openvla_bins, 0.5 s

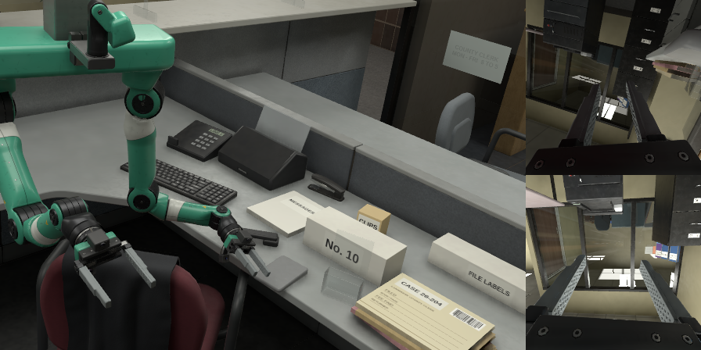R -247 212 1191, 61 55 -57, 78 -30 55, 80. L -8 268 1799, 50 57 -65, 73 13 67, 37. Base. Camera 1111, 12 -89 -44

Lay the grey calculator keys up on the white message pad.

128 128 128 128 128 128 255 111 137 134 75 81 120 119 128 128 128
